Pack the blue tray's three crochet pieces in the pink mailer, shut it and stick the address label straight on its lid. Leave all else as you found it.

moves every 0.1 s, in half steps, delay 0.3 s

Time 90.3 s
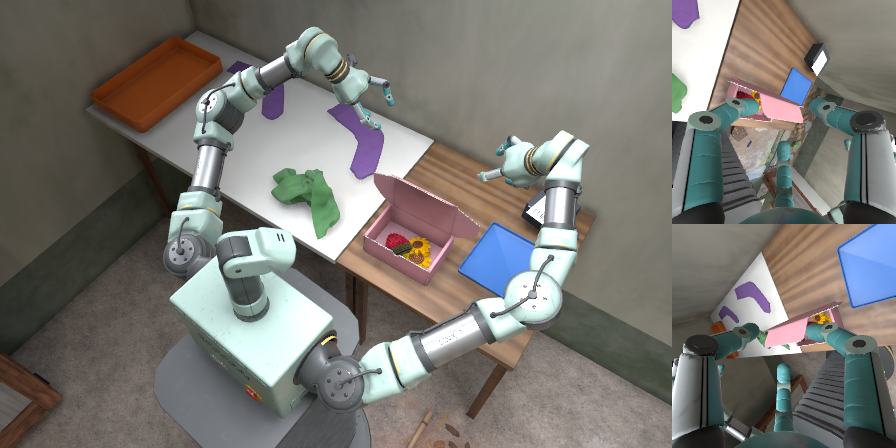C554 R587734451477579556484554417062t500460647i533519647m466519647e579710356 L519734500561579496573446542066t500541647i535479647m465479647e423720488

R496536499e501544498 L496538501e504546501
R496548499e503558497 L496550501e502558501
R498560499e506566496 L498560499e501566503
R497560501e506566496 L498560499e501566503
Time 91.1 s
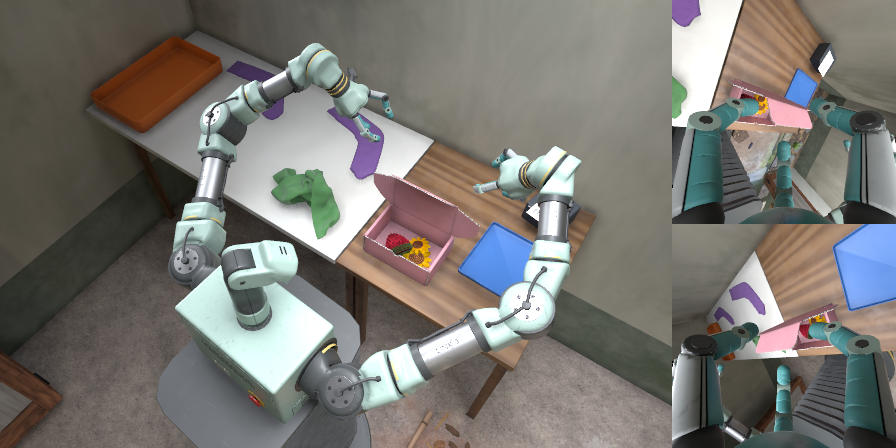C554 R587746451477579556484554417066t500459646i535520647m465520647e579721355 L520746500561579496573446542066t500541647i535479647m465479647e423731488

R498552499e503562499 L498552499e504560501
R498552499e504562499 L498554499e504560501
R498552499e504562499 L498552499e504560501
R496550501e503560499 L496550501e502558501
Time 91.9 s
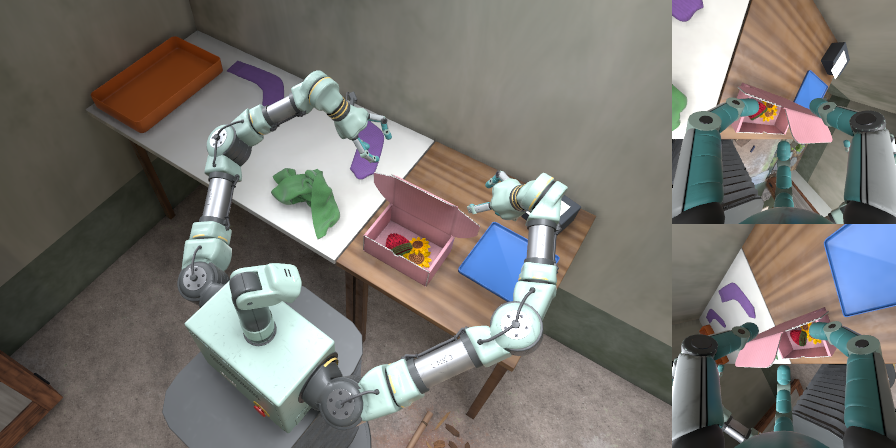C554 R587765451477579556484554417066t500459646i535520647m465520647e580740355 L520765500561579496573446542066t500541647i535479647m465479647e423750488

R498520499 L498520499
hold
hold
hold
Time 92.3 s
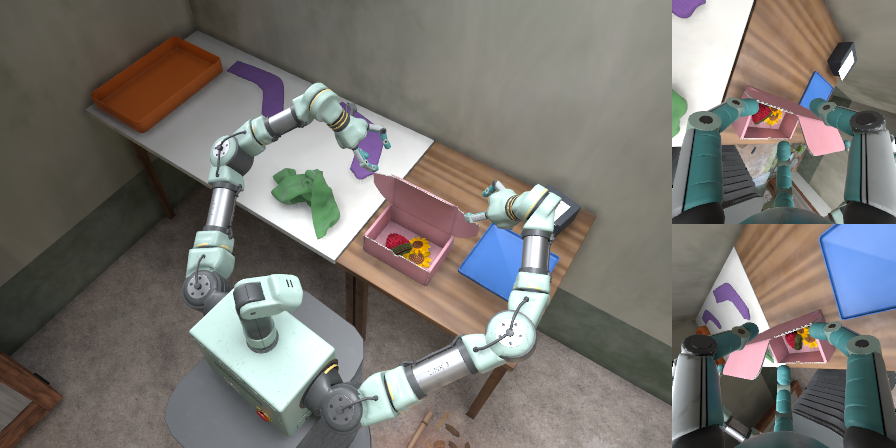C554 R587774451477579556484554417066t500459646i535520647m465520647e579749356 L520774500561579496573446542066t500541647i535479647m465479647e423759488

hold
hold
hold
R492512510 L507512498
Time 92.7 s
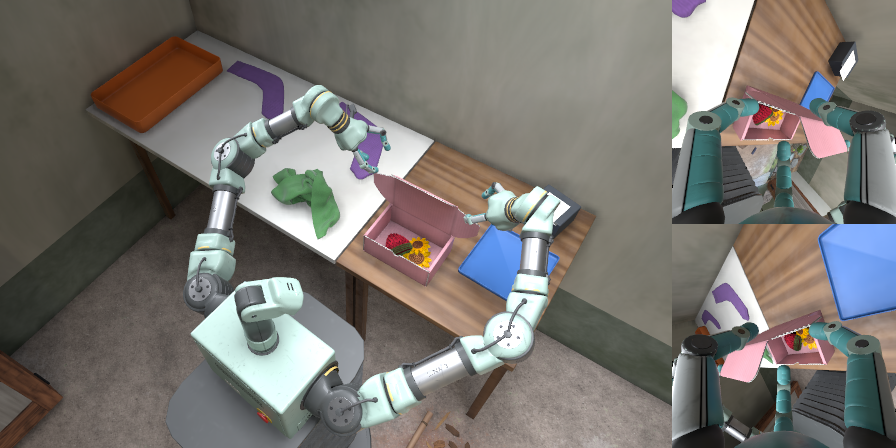C554 R587775451477579556484554417066t500459646i535520647m465520647e579750356 L520775500561579496573446542066t500541647i535479647m465479647e423760488

R487526519 L518528498501500498500
R480548533503498499500 L532548494503500497500
R480560542503498497500 L542562493
R476568547503500497500 L547568493503498497500
R476564545503504499500 L545566492501494496500
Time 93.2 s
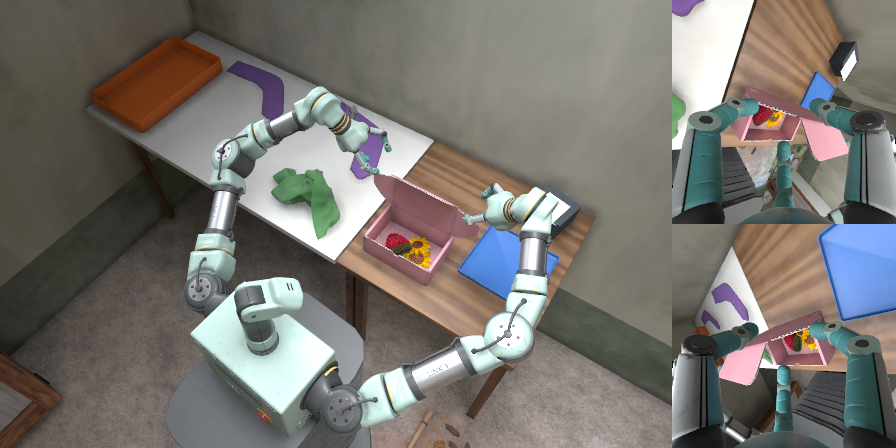C554 R586777453477579556484554417066t500459646i535520647m465520647e579751357 L521777499561579496573446542066t500541647i535479647m465479647e424762488

R483544530500512506500 L529544495492486497500
R490520516497520514500 L513518498486480497500
R497502503495526520500 L500500500480474497500
R497496497495530521500 L494496500479470499500
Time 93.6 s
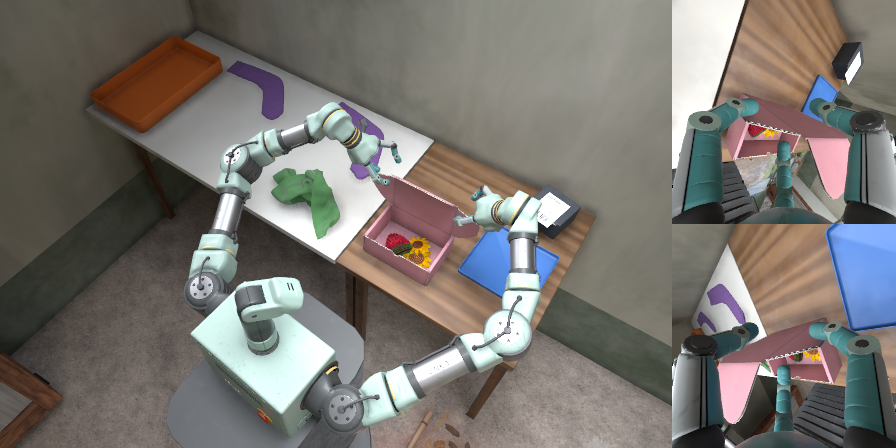C554 R583789460478579557485555418066t500459646i535520647m464520647e580757360 L529789498562578498572444542066t500541647i535479647m465479647e428769489

R496498492495532520500 L490500499479468499500
R497500490495532520500 L491502497480468497500
R498500489495532520500 L489502494480468495500
R495500490497532520500 L489502494480468495500
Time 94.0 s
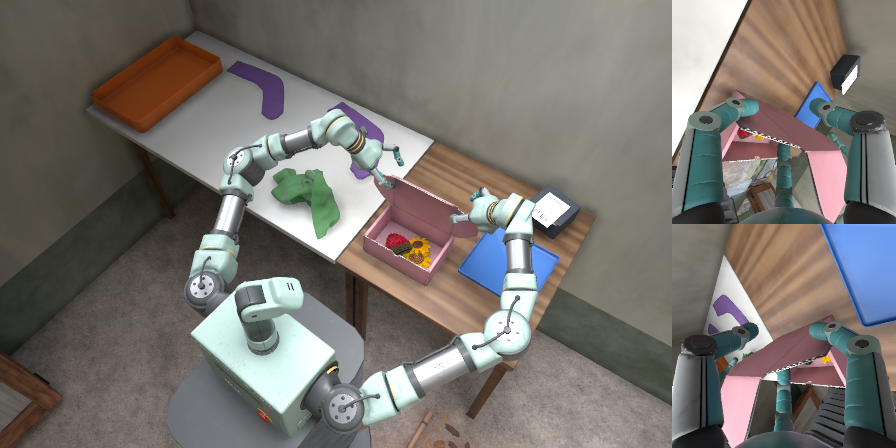C554 R582791462478578559469551420066t500459646i535520647m464520647e581759361 L531791498563578499564448557066t500541647i535479647m465479647e429771489

R493500489498532518500 L487500494480468495500
R493502489498532518500 L488502492480468495500
R491502490501532517500 L491504490483468494500
R488504492501532517500i499502500 L491506489484468492500i499498500
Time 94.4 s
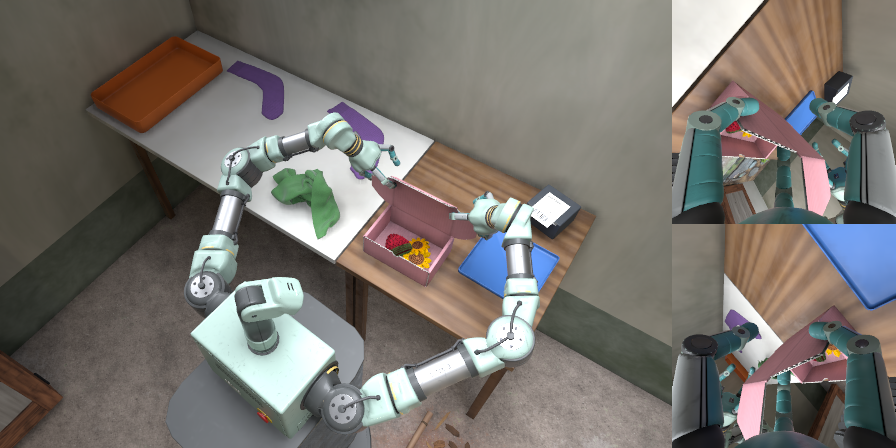C554 R582792461480577560450545426066t500459646i536520647m464521647e582759357 L530792498564577502553454572066t500541647i536480647m465479647e427773490

R486504491503534516500 L492506487486466491500i499497500
R486506491503534516500i498503500m500498500 L492506485486466491500m499502500
R484506492504536512500 L497506484490464492500i498497500
R480506495504536508500i498503500m500498500e501492477 L499508483494464494500i498497500
